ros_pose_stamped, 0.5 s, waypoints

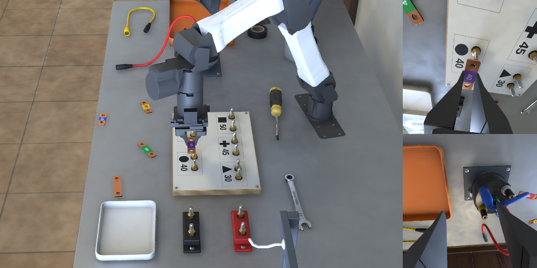R 260 -51 157, 8 5 -100, 1 100 5, 75. L 430 424 76, 3 21 -98, -98 21 1, 17. Camera 695 1608 1033, -19 -77 -61, -97 23 0
right_pose: {position: {x: 0.2599, y: -0.0514, z: 0.1568}, orientation: {x: 0.008, y: 0.999, z: 0.024, w: 0.039}}
right_gripper: {position: 0.0749}
left_pose: {position: {x: 0.4303, y: 0.4235, z: 0.0761}, orientation: {x: -0.624, y: 0.774, z: 0.070, w: 0.077}}
left_gripper: {position: 0.0167}

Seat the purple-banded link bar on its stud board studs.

right_pose: {position: {x: 0.2598, y: -0.0516, z: 0.1565}, orientation: {x: 0.008, y: 0.999, z: 0.024, w: 0.039}}
left_pose: {position: {x: 0.4270, y: 0.4264, z: 0.0661}, orientation: {x: -0.624, y: 0.774, z: 0.070, w: 0.077}}
left_gripper: {position: 0.0068}
